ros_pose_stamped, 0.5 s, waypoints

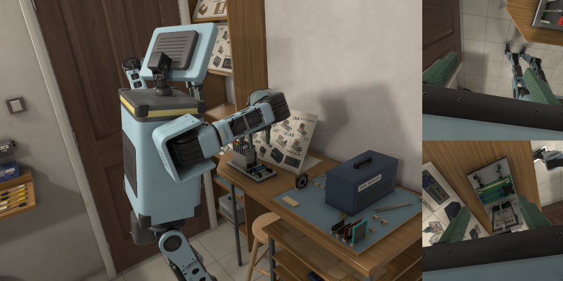R 451 27 176, 0 0 -100, -100 6 0, 80. L 312 411 348, 0 0 -100, 0 -100 0, 110. Base. Camera -279 -1134 791, 36 85 -39, 90 -43 -12
right_pose: {position: {x: 0.4515, y: 0.0272, z: 0.1758}, orientation: {x: 0.685, y: -0.729, z: 0.000, w: 0.000}}
right_gripper: {position: 0.0796}
left_pose: {position: {x: 0.3119, y: 0.4111, z: 0.3479}, orientation: {x: 1.000, y: 0.000, z: 0.000, w: 0.000}}
left_gripper: {position: 0.1100}
base: {forward: 0.0000, left: 0.0000, turn_left: 0.000}

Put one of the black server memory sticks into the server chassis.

right_pose: {position: {x: 0.4495, y: -0.1692, z: 0.1532}, orientation: {x: 0.706, y: -0.708, z: -0.024, w: -0.024}}
left_pose: {position: {x: 0.3118, y: 0.4102, z: 0.3482}, orientation: {x: 1.000, y: 0.000, z: 0.000, w: 0.000}}
base: {forward: 0.0000, left: 0.0001, turn_left: 0.000}
